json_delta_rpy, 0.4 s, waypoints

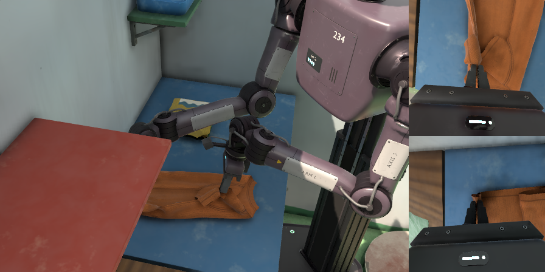R 635 -154 51, 41 23 -88, -37 -84 -40, 3. L 361 -46 100, 24 1 -97, -43 -90 -11, 4. Base. Camera 774 693 987, -33 -70 -64, -91 41 2

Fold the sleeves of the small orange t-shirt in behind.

{"right": {"position": {"x": -3.7, "y": -7.5, "z": -5.5}, "rotation": {"roll": 4.4, "pitch": -1.9, "yaw": -0.1}, "grip": 0.02}, "left": {"position": {"x": -11.9, "y": -25.0, "z": -20.8}, "rotation": {"roll": 1.2, "pitch": -0.2, "yaw": -0.5}, "grip": 0.02}, "base": {"forward": 0.0, "left": 0.1, "turn_left": 0.0}}
